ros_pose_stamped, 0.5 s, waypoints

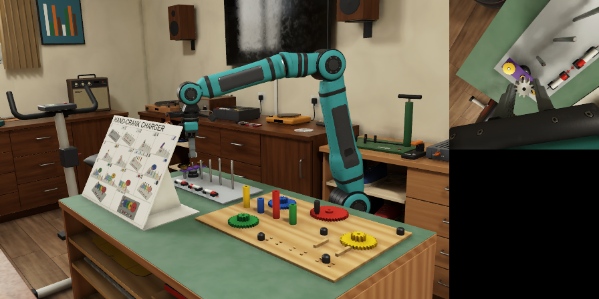R 665 -264 102, 0 0 -100, 51 86 0, 32. Camera 1468 1043 446, -58 -79 -22, -80 60 -4
pose: {position: {x: 0.6647, y: -0.2640, z: 0.1017}, orientation: {x: 0.264, y: 0.964, z: 0.002, w: 0.002}}
gripper: {position: 0.0325}

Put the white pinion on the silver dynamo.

pose: {position: {x: 0.6661, y: -0.2706, z: 0.0881}, orientation: {x: 0.260, y: 0.966, z: -0.002, w: 0.003}}
gripper: {position: 0.0225}
